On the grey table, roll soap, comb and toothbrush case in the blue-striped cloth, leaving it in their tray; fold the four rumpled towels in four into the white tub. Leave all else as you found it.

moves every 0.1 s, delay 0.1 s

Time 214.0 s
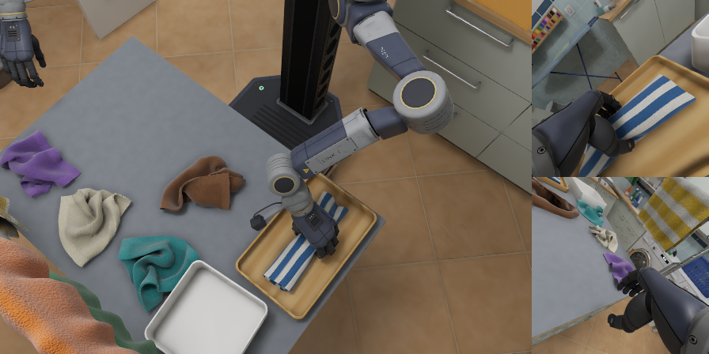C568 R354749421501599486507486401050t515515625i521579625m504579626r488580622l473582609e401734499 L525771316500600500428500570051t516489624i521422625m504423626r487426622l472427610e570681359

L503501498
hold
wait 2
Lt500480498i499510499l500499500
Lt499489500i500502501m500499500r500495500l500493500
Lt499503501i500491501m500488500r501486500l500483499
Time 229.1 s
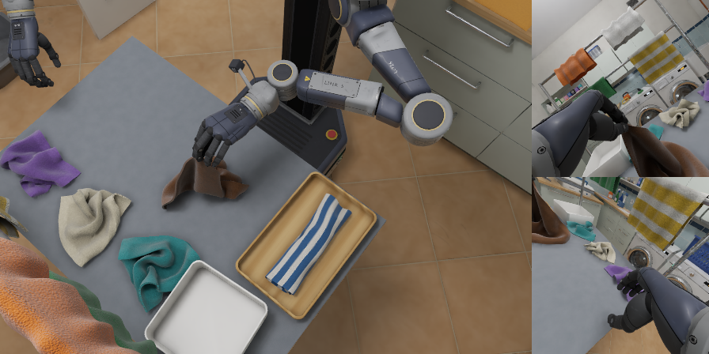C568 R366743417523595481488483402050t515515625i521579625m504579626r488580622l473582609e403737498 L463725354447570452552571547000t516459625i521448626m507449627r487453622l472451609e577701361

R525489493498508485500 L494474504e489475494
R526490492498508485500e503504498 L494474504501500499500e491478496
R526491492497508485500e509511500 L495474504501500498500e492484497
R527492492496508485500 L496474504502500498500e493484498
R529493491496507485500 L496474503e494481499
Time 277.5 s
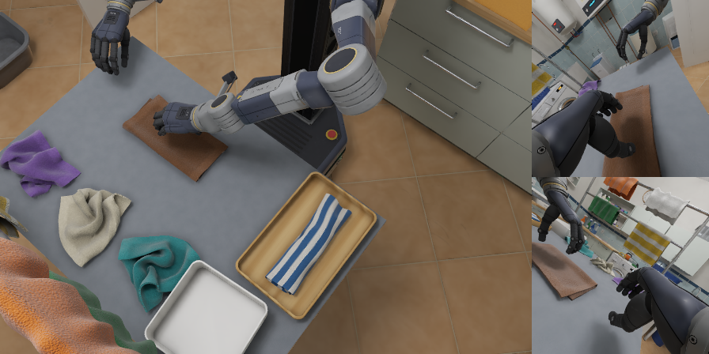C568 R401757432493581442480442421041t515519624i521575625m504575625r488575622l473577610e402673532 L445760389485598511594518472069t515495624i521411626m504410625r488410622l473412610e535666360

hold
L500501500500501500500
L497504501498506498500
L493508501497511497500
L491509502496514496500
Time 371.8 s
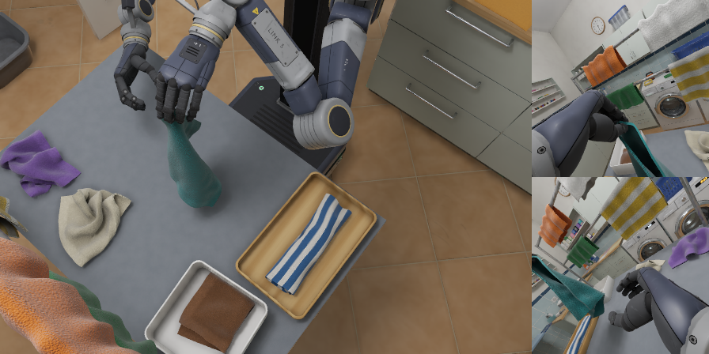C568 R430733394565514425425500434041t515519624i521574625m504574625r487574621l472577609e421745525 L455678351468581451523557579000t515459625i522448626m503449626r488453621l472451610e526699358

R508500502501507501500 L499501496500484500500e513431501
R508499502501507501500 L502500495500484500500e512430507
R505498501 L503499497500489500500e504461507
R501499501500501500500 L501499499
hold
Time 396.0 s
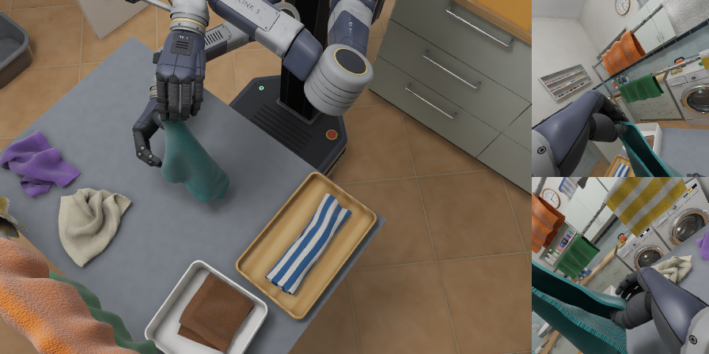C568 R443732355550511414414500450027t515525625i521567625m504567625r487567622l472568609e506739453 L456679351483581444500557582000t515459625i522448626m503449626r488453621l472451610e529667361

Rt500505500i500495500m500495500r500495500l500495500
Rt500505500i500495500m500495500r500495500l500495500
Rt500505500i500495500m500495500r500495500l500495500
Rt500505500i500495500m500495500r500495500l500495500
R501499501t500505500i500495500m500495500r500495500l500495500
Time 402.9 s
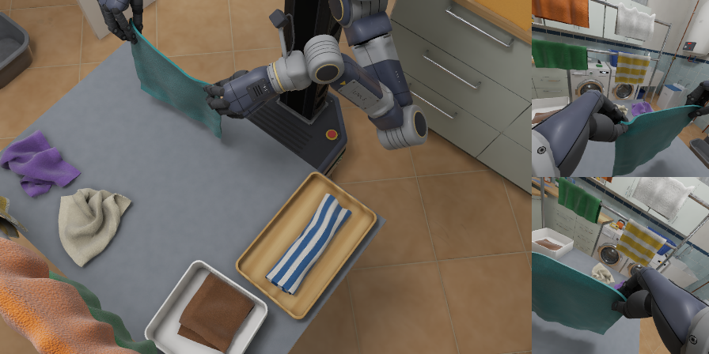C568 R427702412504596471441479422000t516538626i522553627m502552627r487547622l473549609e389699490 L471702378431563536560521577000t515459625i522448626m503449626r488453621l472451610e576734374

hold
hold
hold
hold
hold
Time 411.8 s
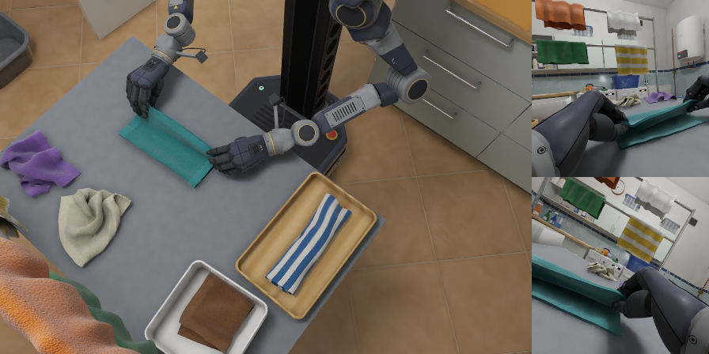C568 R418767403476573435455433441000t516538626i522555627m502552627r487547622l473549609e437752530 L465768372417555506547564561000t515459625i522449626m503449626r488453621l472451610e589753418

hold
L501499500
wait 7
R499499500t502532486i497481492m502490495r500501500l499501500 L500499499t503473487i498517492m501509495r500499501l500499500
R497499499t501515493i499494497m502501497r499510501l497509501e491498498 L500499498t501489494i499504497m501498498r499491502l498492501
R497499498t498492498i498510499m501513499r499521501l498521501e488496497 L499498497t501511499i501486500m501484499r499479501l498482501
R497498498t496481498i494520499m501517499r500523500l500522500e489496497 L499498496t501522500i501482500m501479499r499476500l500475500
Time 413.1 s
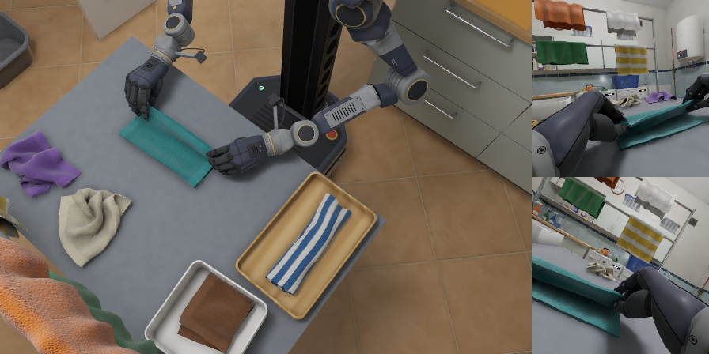C568 R418767403476573436455433441000t519538626i528554627m503553627r487550622l472552610e436752530 L464768372417555506547564560000t514458624i519447626m503448626r487450622l472449610e589753417

R496498501t498478499i497520499m501515499r501515499e490495499 L501498497t501524501i500478499m501483499r501484499l501482499
R495499503t499486500i498512499m501512499r501509499l501508499e490494502 L503498497t500514501i500488499m500490500r501491499
R492499507t500496500i499504500m500506500l501505499e487489506 L506498496l501496499
R488499511e484484509 L509498494
R486498512e483481510 L510498494t500499500
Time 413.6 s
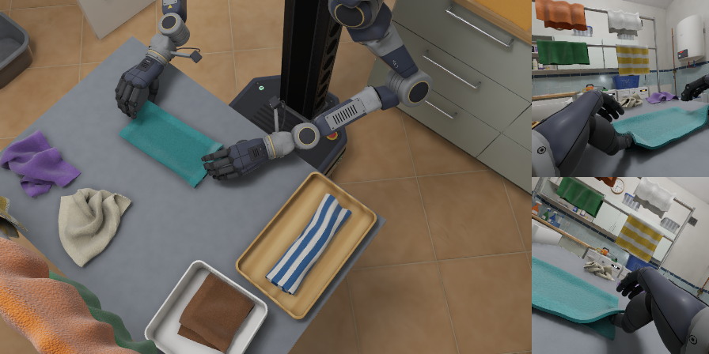C568 R414767403476573436455433441041t515519624i521575625m504574625r487574622l472575609e429748530 L465767369417555506547564560041t515482624i521425625m504426625r487426622l472425609e590752415

R485497512501499500500i500499500e482479510 L510497494500500499500i500501501
R483494512502497500500e477472510 L508493494500500498500
R482490511502495500500e475467510 L505488496500501497500
R479485511503493501500e476462510 L503484498500501495500
R478483511505492501500 L502481498500501494500
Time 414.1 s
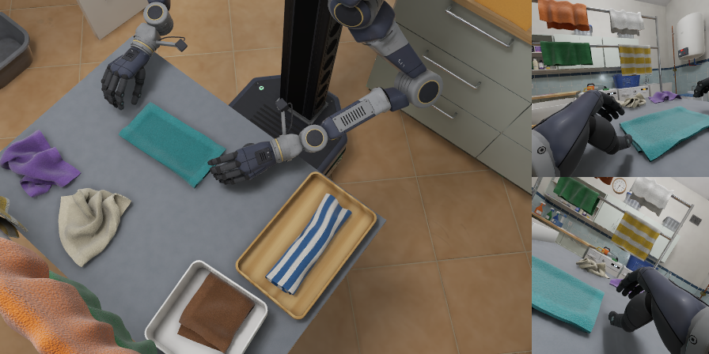C568 R405764409479574436457434438040t515519624i521574625m504574625r487575622l472577609e418734536 L470764366419558507549563560040t515481624i521426626m504426625r487425622l472423609e594747410

R481483510504492500500 L502482498500501495500
R485486507503494500500 L501486499500501497500
R492492505502497500500 L501491500
R498497502
hold
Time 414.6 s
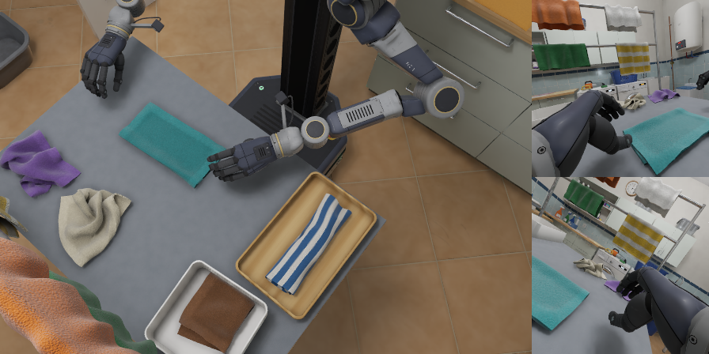C568 R396758414486578439466439429040t515519624i521574625m504574625r487575622l472577609e409716540 L470756365423564508555559559040t515481624i521426626m504426625r487425622l472423609e599733395

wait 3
L501500500
hold
L501500500
hold
hold
L494499504498505495500t500504500i500496500m500496500r500497500l500496500
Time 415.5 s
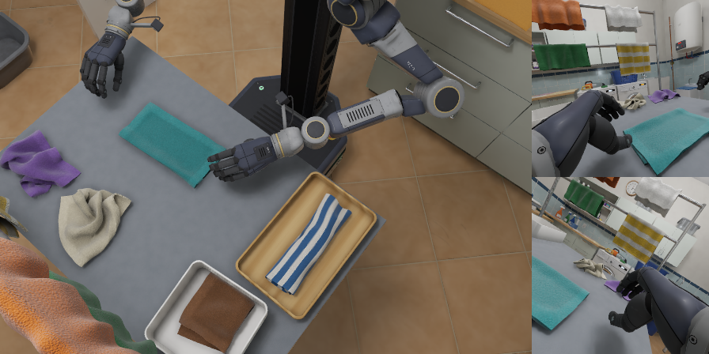C568 R396757414486578439466439429040t515519624i521574625m504574625r487575622l472577609e409716540 L471756365423564508555559559040t515481624i521426626m504426625r487425622l472423609e599734395

L487498508496510490500t500512500i500488500m500488500r500488500l500488500
L483497510496512489500t500520500i500480499m500481500r500480500l500483498
L483497510496512490500t500520500i500481499m500481500r500483500l500484496e474448450
L483497510496512490500r500488500
L483496511496512490500i500495500
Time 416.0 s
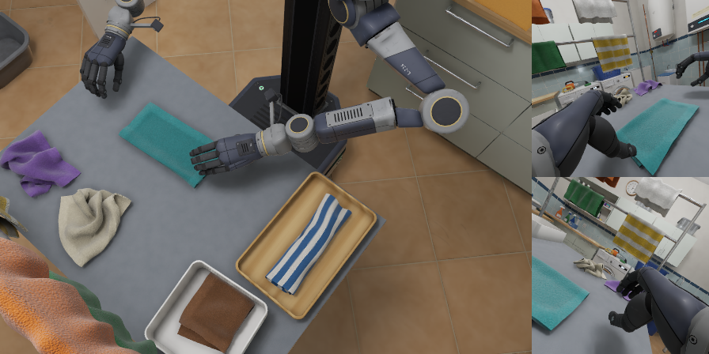C568 R396758413486578439466439429040t515519624i521574625m504574625r487575622l472577609e409716540 L463756369438577517574551543082t515502625i521405625m504405625r487405622l472404606e592714373

L484496511496512490500
L484497511496512490500
L484498510495513490500
L484499510495513490500
L484500510494513491500e466477492
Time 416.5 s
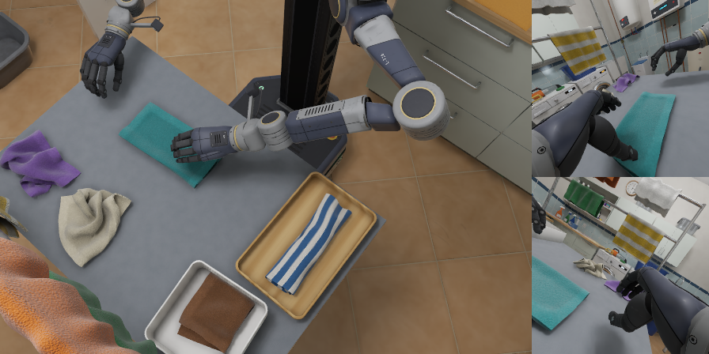C568 R396757414486578439466439429040t515519624i521574625m504574625r487575622l472577609e409716540 L455756375459588522591537520088t515505624i521402625m504402625r487401622l472402605e571688358

L485501510494513492500e469487495
L486502509494513493500e472494496
L486503509494514494500e473497497
L486504509493514495500
L487505509493514495500
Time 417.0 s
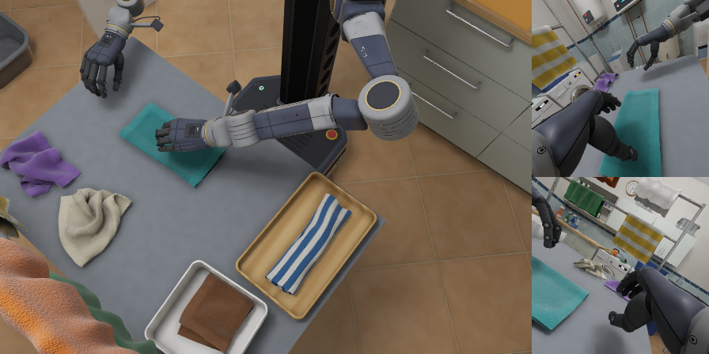C568 R396757414486578439466439429040t515519624i521574625m504574625r487575622l472577609e409716540 L447757379478595520597524492088t515505624i521402625m504402625r487401622l472402605e554681355

L488506509493514495500
L488507509493514496500
L488507508493515496500
L488507508493515496500
L488507509493514497500e472503504
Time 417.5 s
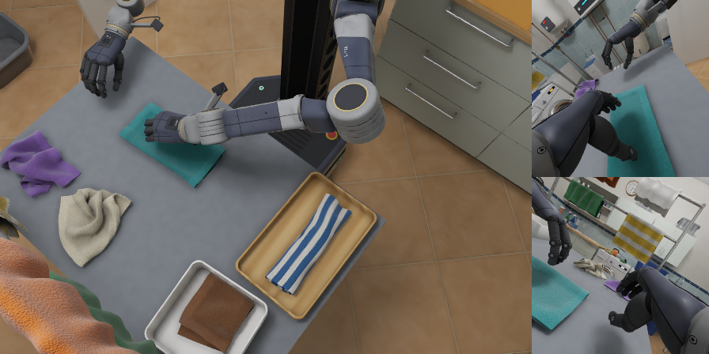C568 R396757414486578439466439429040t515519624i521574625m504574625r487575622l472577609e409716540 L440761383491599512592513463088t515505624i521402625m504402625r487401622l472402605e540683355

L489508509493514497500e473502505
L491509507494512497500e476505505
L493511505495509498500e481509504
L497513503497505499500
L500513502499502500500
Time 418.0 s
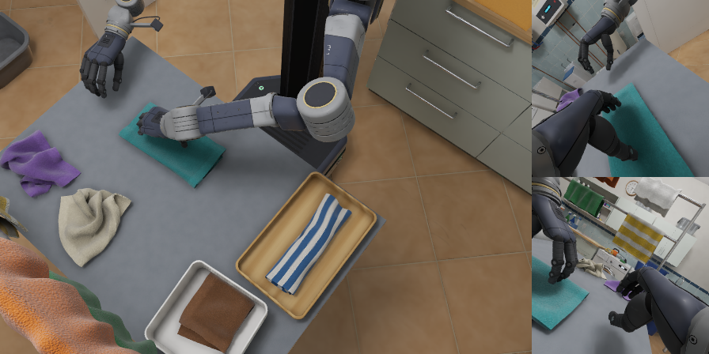C568 R396757414486578439466439429040t515519624i521574625m504574625r487575622l472577609e409716540 L435767387498600502582503443088t515505624i521402625m504402625r487401622l472402605e527686357

L501512500
L501510500
L501506500
hold
hold
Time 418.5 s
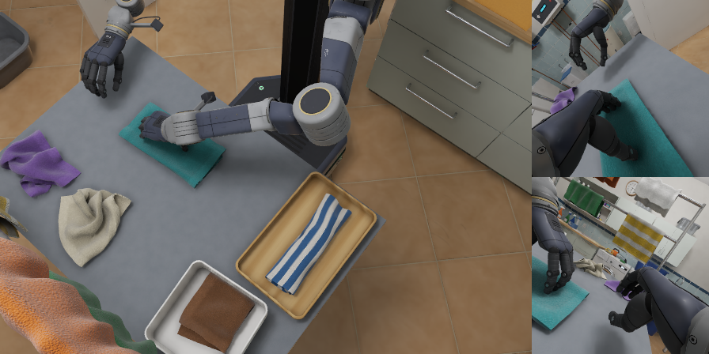C568 R396757414486578439466439429040t515519624i521574625m504574625r487575622l472577609e409716540 L434772387498600501582503442088t515505624i521402625m504402625r487401622l472402605e525690358

Lt500496500i500505500m500504500r500503500l500503501
Lt500495500m500505500l500504502
Li500505500m500505500r500504500l500502501
Lt500494500i500505500m500505500r500504500l500504502
Lt500494500i500505500m500505500
Lt500494500i500505500m500505500r500504500l500504502
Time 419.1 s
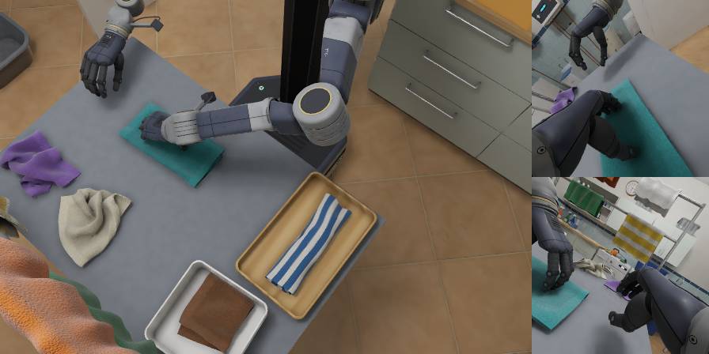C568 R396757414486578439466439429040t515519624i521574625m504574625r487575622l472577609e409716540 L435772387498600501582502442077t515501624i521409625m504408625r487406622l472407608e525690358

Lt500494500i500505500m500505500r500504500l501504501
Lt500494500i500506500m500505500r500504500l501506501
Lt500494500i500506500m500505500r500504500l500506500
Lt500494500i500505500m500505500r500504500l500505500
Lt500494500i500505500m500505500r500504500l500504500
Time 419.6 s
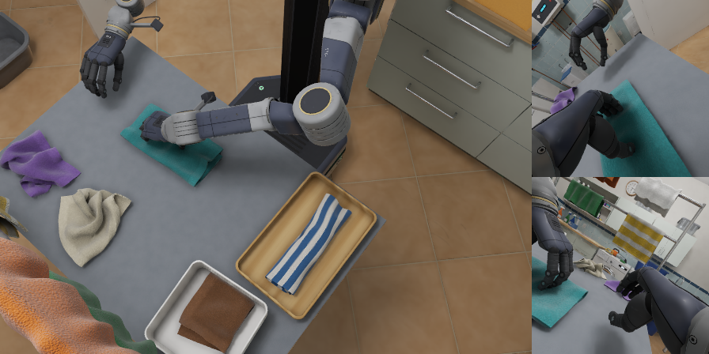C568 R396757414486578439466439429040t515519624i521574625m504574625r487575622l472577609e409716540 L434772387498600501582503442063t515494624i521417625m504415625r487412622l473416609e525690358

Lt500494500i500505500m500505500r500504500l500505500
Lt500494500i500505500m500505500r500505500
Lt500494500i500505500m500505500r500505500l500504500
Lt500494500i500505500m500505500r500505500l500505500
Li500505500m500505500r500505500l500505500
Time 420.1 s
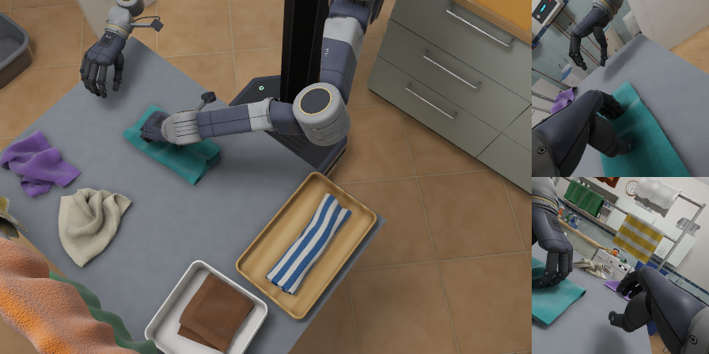C568 R396757414486578439466439429040t515519624i521574625m504574625r487575622l472577609e409716540 L434772387498600501582503442051t515488624i521424625m504421625r487420622l473422609e525690358

Lt500495500i500505500m500505500r500505500l500505500
Lt501495500i500505500m500505500r500506500l500505500
Lt501495500i500505500m500505500r500506500l500505500
Lt500495500i500505500m500506500r500506500l500505500
Lt500495500i500506500m500506500r500506500l500505500
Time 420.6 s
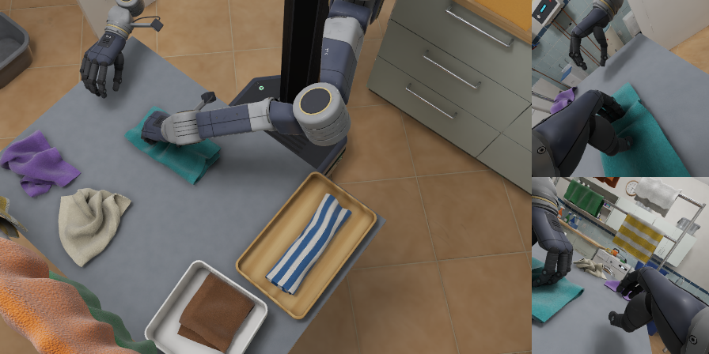C568 R396757414486578439466439429040t515519624i521574625m504574625r487575622l472577609e409716540 L434772387498600501582503442039t515484624i521431626m504428626r488428622l472431609e525690358

Lt500495500i500506500m500506500r500506500l500505500
Lt500494500i500506500m500506500r500506500l500505500
Lt500494500i500506500m500506500r500506500l500505500
Lt500493500i500507500m500506500r500506499l500505500
Lt501493500i500507499m500507499r500506499l500505500
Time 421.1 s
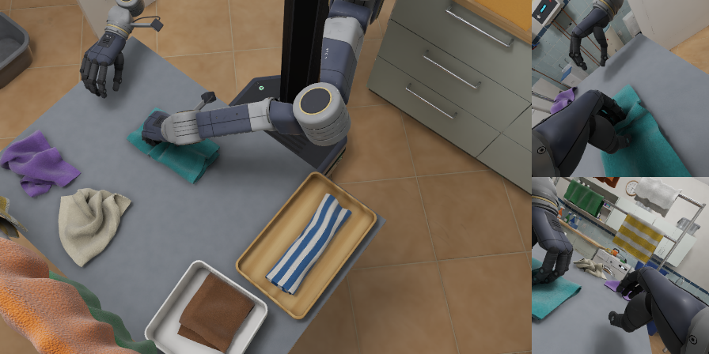C568 R396757414486578439466439429040t515519624i521574625m504574625r487575622l472577609e409716540 L434772387498600501582503442027t514479625i521438626m504436626r488438622l472439609e525690358

Lt501493500i500508499m500507499r500506500l500505500
Lt500492499i500508499m500507499l500505500
Lt500491499m500507499r500505500l500506500
Lt500496499i500508499m500507499r500506500l500506500
Lt501495500i500504499m500503499r500507500
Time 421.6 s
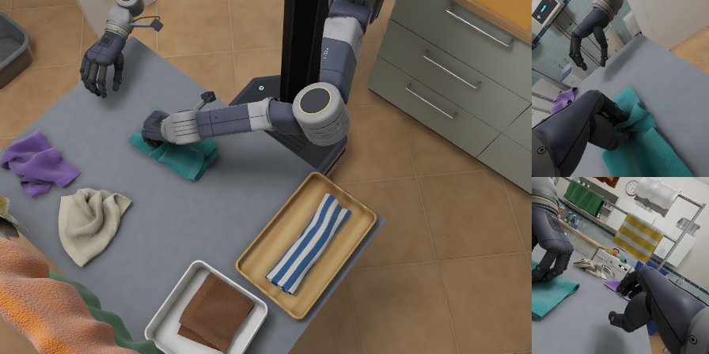C568 R396757414486578439466439429040t515519624i521574625m504574625r487575622l472577609e409716540 L434772387498600501582503442015t514474625i521445627m504442627r487445622l472447609e525690358

Lt501490498i499507498m501504498r500506499
Lt501484497i499508497m501505498r500505499l501501500
Lt501483496i499510497m501506498
Ll500501500
hold
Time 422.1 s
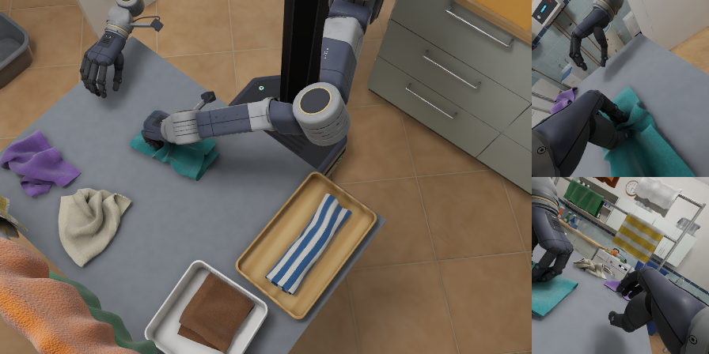C568 R396757414486578439466439429040t515519624i521574625m504574625r487575622l472577609e409716540 L434772387498600501582503442012t515472625i522446627m504443627r487451622l473450609e525690358

Lt501485496i499510496m500507497
hold
hold
Lt501486497i499509497m500506498r501501500l500499500
L503500499t500499500i500495501m500493501r499489502l496487503
Lt500520501i500471502m500472501r498470503l496466502
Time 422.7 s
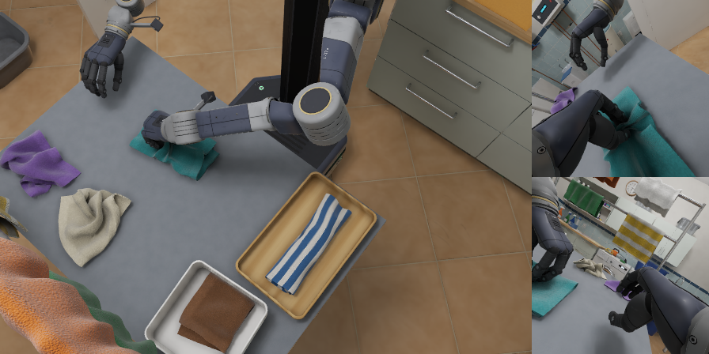C568 R396757414486578439466439429040t515519624i521574625m504574625r487575622l472577609e409716540 L434772387498600501582503442011t515471625i522446627m504443627r487451623l472451609e525690358

L503500499t500533500i499459500m500460499r498455500l500457497
Lt501534498i499464498m500465497r501467498l504466493
L502500500t501527496i499472494m501475496r503483497
L502500499t501517496i499482494m501488497r502491498l502492496
Lt500510497i500496499m500499500
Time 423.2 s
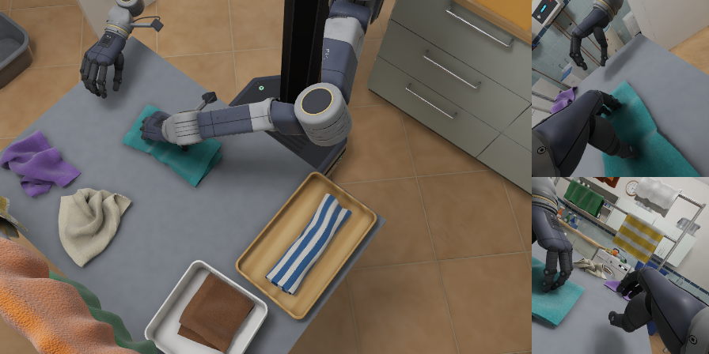C568 R396757414486578439466439429040t515519624i521574625m504574625r487575622l472577609e409716540 L435772386498600501582503442090t515506624i521402626m504400625r487406623l471404606e526690357

L502499499t500494502i500506502m500504501r500501499l500502501
Lt500479505i500514504m500508502
L502499500t500466504i500517503m500509501
L502499500t500468502i500515502m500508500
L502499500t501481500i500508501
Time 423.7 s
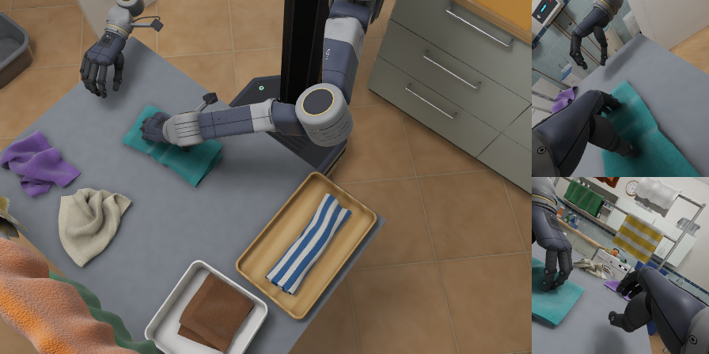C568 R396757414486578439466439429040t515519624i521574625m504574625r487575622l472577609e409716540 L436772386498600501582503442076t515497627i520407627m504403626r487405622l472404607e526690357

Lt500497499i500501500r500503500l500502501
L502500500t500507499i500497499r500504500l500503501
Lt500511499i500496499m500499500
Lt500510499i500497499m500501500r500504500l501503501
L502499500t500508499i500498499l500503501
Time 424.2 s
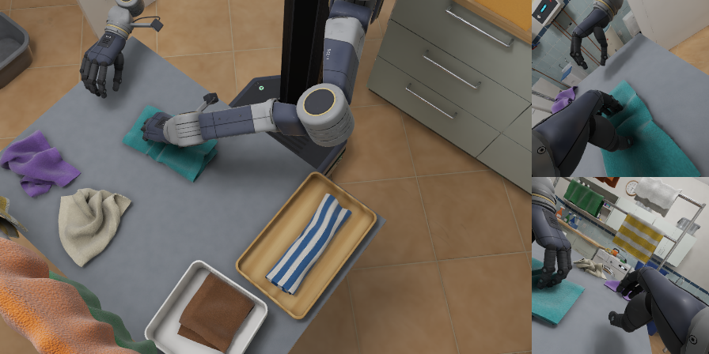C568 R396757414486578439466439429040t515519624i521574625m504574625r487575622l472577609e409716540 L436772386498600501582503442061t515486626i520412627m504408625r487409622l472408608e527690357

Lt500506499r500503500
Lr500503500l500502501
Ll500502500
Lt500502500
hold
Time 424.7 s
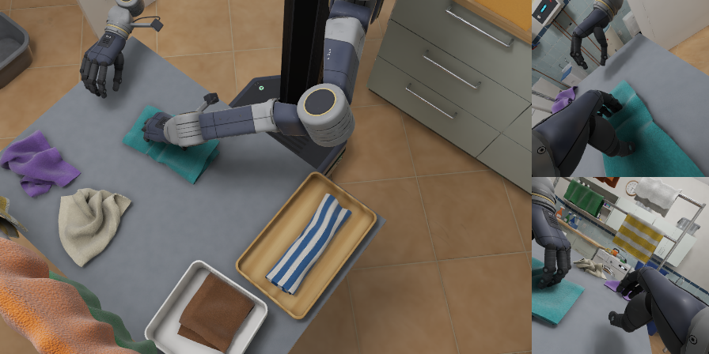C568 R396757414486578439466439429040t515519624i521574625m504574625r487575622l472577609e409716540 L436772386498600501582503442070t515494625i521410626m504409625r488413622l472411609e527690357

L501495500t500502500
L501489500e498490501
L502485500t500505499i500496499m500497500r500492500l500495499e502490500
L504484499501500501500t500510499i500491499m500492500r500488500l501491497e508495498
L510485494502500503500r500488500e517499496
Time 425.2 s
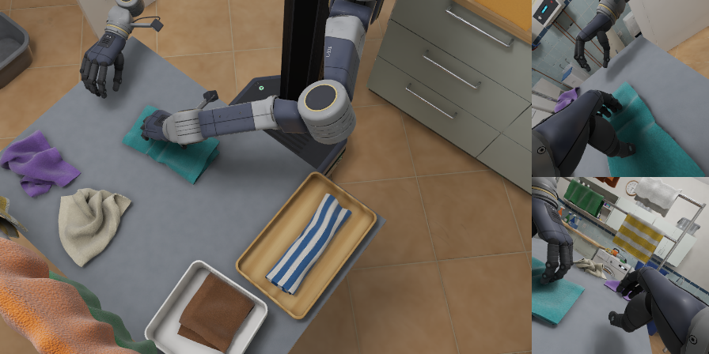C568 R396757414486578439466439429040t515519624i521574625m504574625r487575622l472577609e409716540 L436768386498600501582503442073t515497625i521409626m504408625r487412622l472411609e527687357

L516486490503500505500l500494498e527505494
L523486486505500507500e537510494
L528485483507500509500
L530485481507501510500l500499499
L531484480507501510500
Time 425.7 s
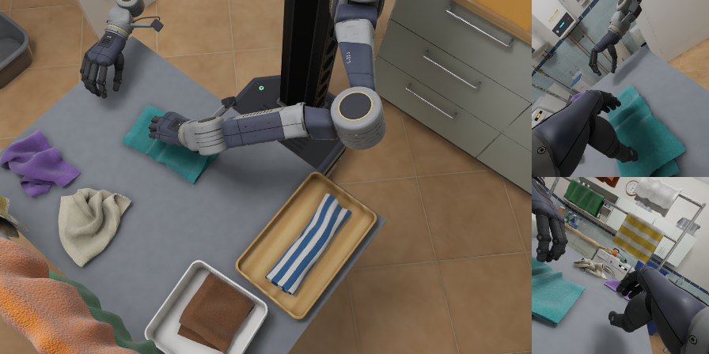C568 R396758414486578439466439429040t515519624i521574625m504574625r487575622l472577609e409716540 L445760380487599509581516443090t515506624i521401625m504401625r487400622l472401605e545690354

L531485481508500509500e543522506
L530485481508500509500l500501501e538522509
L531488480507501510500e535531513
L532492479508500510500l500501501e532535516
L531496478508500510500l500499500e525537518
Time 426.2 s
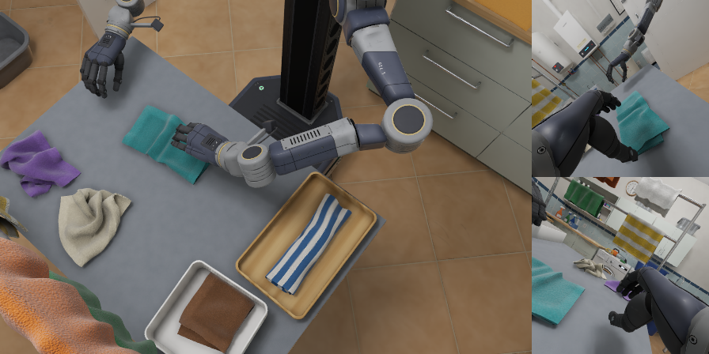C568 R396757414486578439466439429040t515519624i521574625m504574625r487575622l472577609e409716540 L461752369469592522575538446090t515506624i521401625m504401625r487400622l472401605e569704359

L531501477508500511500e518537519
L530504477508500511500e513532518
L529505479508500510500e506530516
L524505483507501508500e500525512
L519504486505501506500e497518509
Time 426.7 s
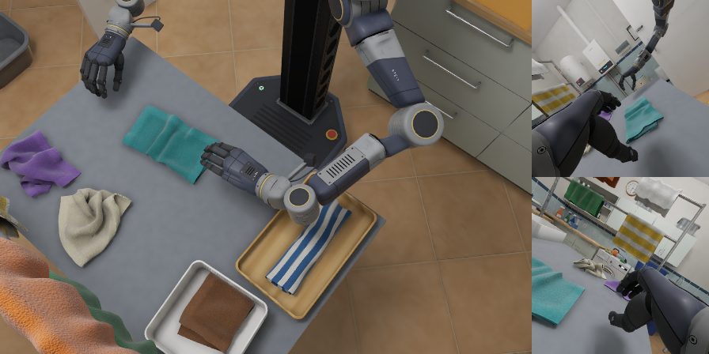C568 R396757414486578439466439429040t515519624i521574625m504574625r487575622l472577609e409716540 L477751357450579535565561454090t515506624i521401625m504401625r487400622l473402606e579723369

L511502492503500504500
L504501498501500501500
hold
hold
hold
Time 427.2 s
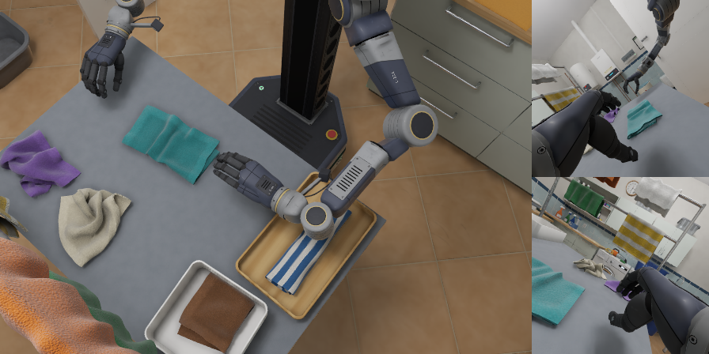C568 R396757414486578439466439429040t515519624i521574625m504574625r487575622l472577609e409716540 L482752354445574539560567457090t515506624i521401625m504401625r487400622l473402606e578728372

R507499493503500499500t500502500i500497500m500498500r500497500l500496500 L499499498505497498500t500496500i500504500m500502500r500502500l500503501
R514498485506501497500t500504500i500495500m500495500r500495500l500495500 L499498496510493496500t500487500i500512500m500511500r500510500l500510504e498507503
R517499480507502496500 L499498494513492495500t500486500i500513500m500512500r500512500l500512503e498511506
R517499480508502496500m500499500 L499498494513492495500t500488500i501511500m500512500r500511500l500506501
R518498480508501496500t501513497i500493498m500497499 L499498495513491495500t500494500m500505500r500505500l500503500
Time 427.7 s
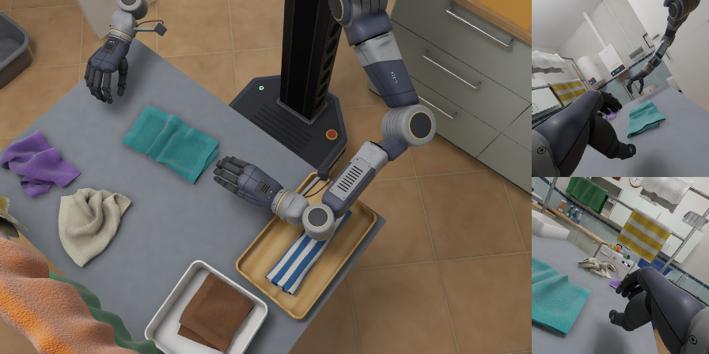C568 R401757408488583445462445425033t515522624i521570625m504570625r487570622l472573609e399707529 L482752352446572544566569470069t515495624i521412625m504410625r488409622l473412610e578731373

R518498480508501496500t500501500i500498500m500499500 L499497495513491496500t500496500i500503500m500505500r500505500
R518498481508502496500t501509498i500495499m500496499e485473450 L499497495513491496500t500492500i500504500m500501500r500504500
R517498481508502496500t499495502i500504501m500501501e489473451 L499498494513491495500t500499500i500501500m500502500e499509507
R517499480508502496500e494476452 L499499495514492495500
R517499480508502495500 L499498495514491496500
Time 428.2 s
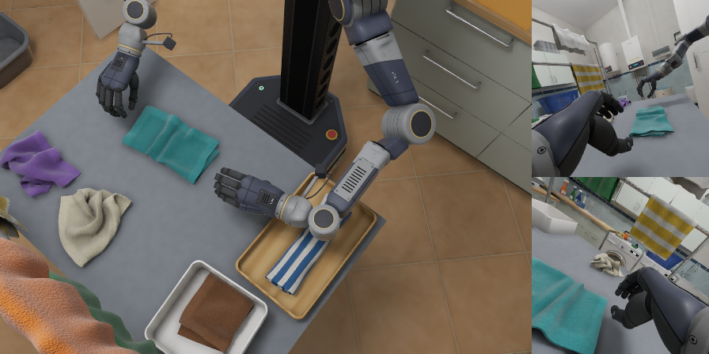C568 R410757398494591459456461419022t516530623i521565625m504567625r487570622l472572609e389691504 L481751349444565552575566499052t515485624i521420625m504417625r488417622l473415610e579734376

R517498480508501495500 L500497495513491495500
R517499481508501496500 L500498495513491495500
R517499481508502496500e507483460 L499499495513492495500
R517499480508502496500e510483460 L499499495513492495500
R517499480508502496500e511486463 L499498495513491495500
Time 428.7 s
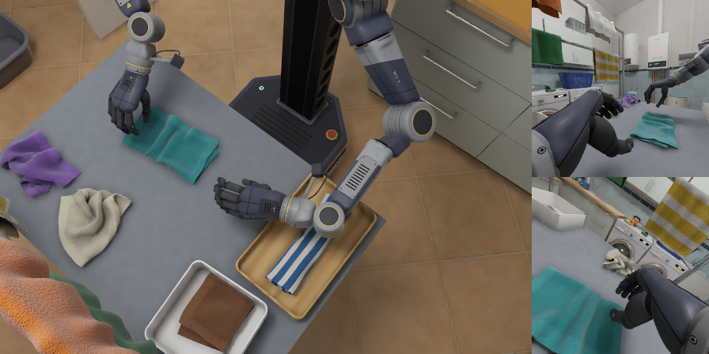C568 R420757387501596474451478416030t515525625i521569625m504569626r487570622l472572609e390681481 L480750346441555558579555528055t515488624i521419625m504418625r488418622l473415610e581735378

R518500480508502496500e512490465 L498497496513491496500
R518502481508501496500e513494467 L498497496513491496500
R517503481508501496500e513496470 L498498496513491495500
R517504481508502496500e514500470 L497498496513491495500
R519505482508502497500e515504470 L497498496513491495500
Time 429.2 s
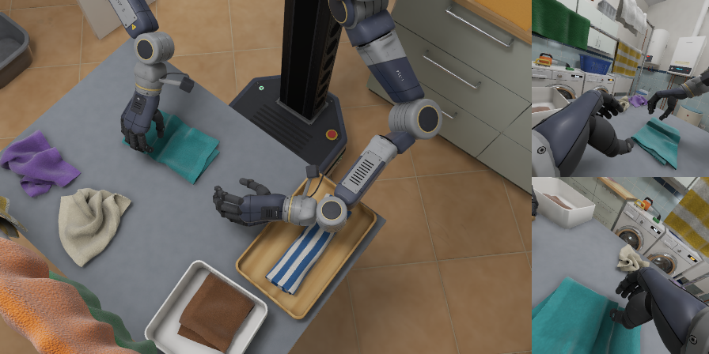C568 R430758376508599489447495415030t515525625i521569625m504569626r487570622l472572609e397676462 L479749343435545561576538553055t515488624i521419625m504418625r488418622l473415610e584734380

R519507482508502497500e516508470 L497498497513492495500
R519508482508502496500e517509471 L497497496513492495500e502500502
R518507482509502496500 L497497496513491495500
R518507482509502497500 L497497497513491495500
R517507483508502497500 L497497497512492496500
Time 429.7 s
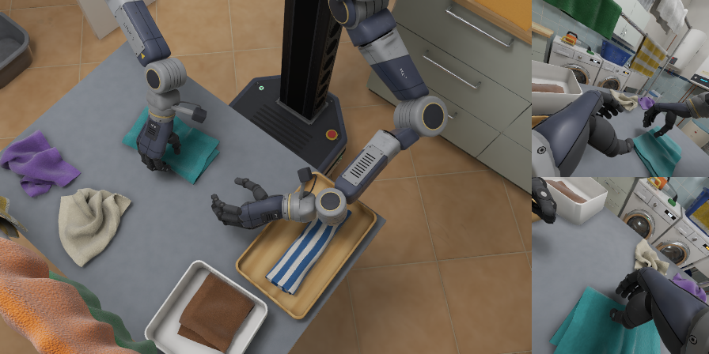C568 R440762366515599505444513418030t515525625i521569625m504569626r487570622l472572609e406680447 L477747340429536560568515572055t515488624i521419625m504418625r488418622l473415610e587733381

R515506486506501497500 L497498498510493496500
R508503493503501499500 L498499499506496498500
R503500499501500500500
R500499501 L499499502500500500500
hold
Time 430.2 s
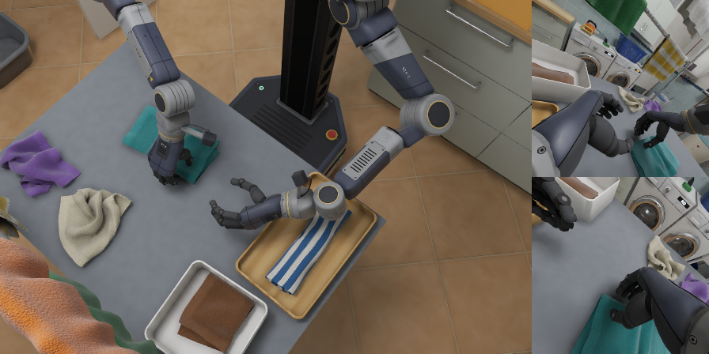C568 R447765360518597515443523421030t515525625i521569625m504569626r487570622l472572609e413684438 L475747338425531558561500579055t515488624i521419625m504418625r488418622l473415610e589730380

L500499502
hold
hold
R499499502
hold
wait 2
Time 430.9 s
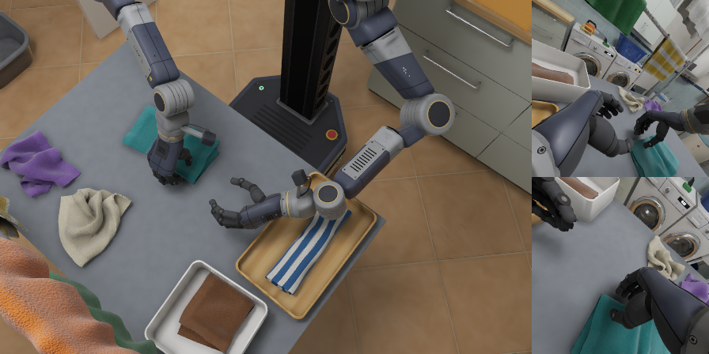C568 R446765360518597515443523421030t515525625i521569625m504569626r487570622l472572609e413684439 L475747338425531558561500579055t515488624i521419625m504418625r488418622l473415610e589730380

R499506501e502502498
R499514501e503507496
R499516500e503509496
R499513501
R499507502
